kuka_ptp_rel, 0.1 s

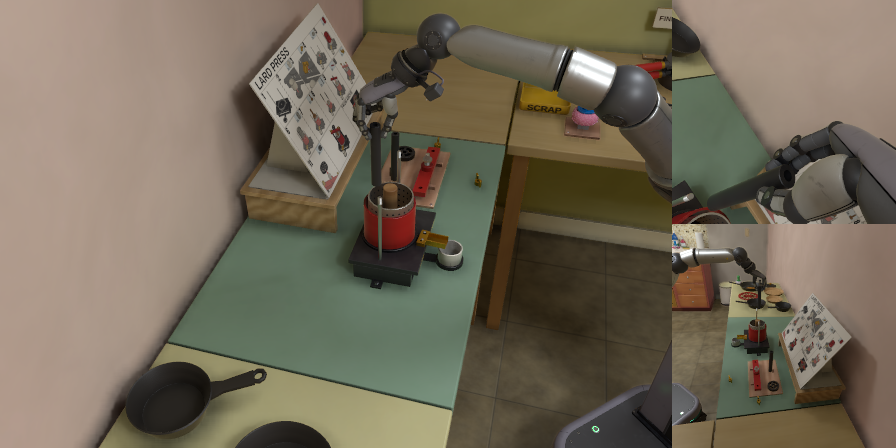R joints 139 0 -66 61 50 -60 -22, 538 -458 337, 2 -2 -100, 82 -57 3, 12, tips 13 26 104, 20 51 106, 5 50 105, -8 36 47. Torso joints 678. Base. Camera 1021 376 943, -33 -69 -65, -88 46 -5

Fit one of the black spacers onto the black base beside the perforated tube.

PTP_REL {A1 0.09, A2 -0.69, A3 0.37, A4 1.09, A5 0.09, A6 0.59, A7 -0.06}
GRIP(0.0)
